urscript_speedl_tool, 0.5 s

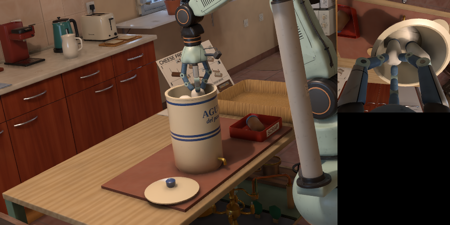R 33 520 1759, -1 100 1, -87 0 -49, 27, tips 0 -21 147, 18 10 146, -18 12 147. Base. Camera 814, -4 32 95, 99 13 0

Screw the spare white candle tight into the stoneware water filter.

speedl(in_tool([-0.001, 0.001, 0.002, 0.00, 0.01, 2.24]), a=5)
rq_move(207)
set_thumb([0.000, 0.000, -0.002])
set_index([0.000, 0.000, 0.000])
set_middle([-0.002, -0.003, -0.001])
set_base([0.000, 0.000, 0.000])
